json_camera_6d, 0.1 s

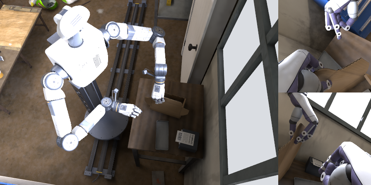R 7 125 1376, 76 36 54, 60 -7 -80, 0, tips 21 44 80, 18 47 124, 6 43 74, -10 41 66, -22 39 60. L 120 48 1378, 22 51 83, 34 -84 42, 0, tips 15 -37 124, 21 -50 126, 4 -51 125, -13 -50 123, -28 -50 109. Base. Camera 1435, -3 -47 -88
{"right": {"position": [0.007, 0.125, 1.376], "rotation": [0.251, -0.931, 0.265, 0.596, -0.067, -0.800], "gripper": 0.000, "thumb": [0.021, 0.044, 0.080], "index": [0.018, 0.047, 0.124], "middle": [0.006, 0.043, 0.074], "ring": [-0.010, 0.041, 0.066], "little": [-0.022, 0.039, 0.060]}, "left": {"position": [0.120, 0.048, 1.378], "rotation": [-0.913, -0.192, 0.361, 0.343, -0.838, 0.423], "gripper": 0.000, "thumb": [0.015, -0.037, 0.124], "index": [0.021, -0.050, 0.126], "middle": [0.004, -0.051, 0.125], "ring": [-0.013, -0.050, 0.123], "little": [-0.028, -0.050, 0.109]}, "base": [0.000, 0.000, 0.000]}

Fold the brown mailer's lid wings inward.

{"right": {"position": [0.007, 0.125, 1.376], "rotation": [0.251, -0.931, 0.265, 0.596, -0.067, -0.800], "gripper": 0.000, "thumb": [0.022, 0.044, 0.081], "index": [0.018, 0.048, 0.125], "middle": [0.006, 0.043, 0.074], "ring": [-0.010, 0.040, 0.067], "little": [-0.022, 0.039, 0.060]}, "left": {"position": [0.122, 0.051, 1.376], "rotation": [-0.933, -0.137, 0.332, 0.280, -0.856, 0.435], "gripper": 0.000, "thumb": [0.019, -0.069, 0.108], "index": [0.019, -0.033, 0.117], "middle": [0.005, -0.042, 0.121], "ring": [-0.012, -0.044, 0.119], "little": [-0.028, -0.048, 0.109]}, "base": [0.000, 0.000, 0.000]}
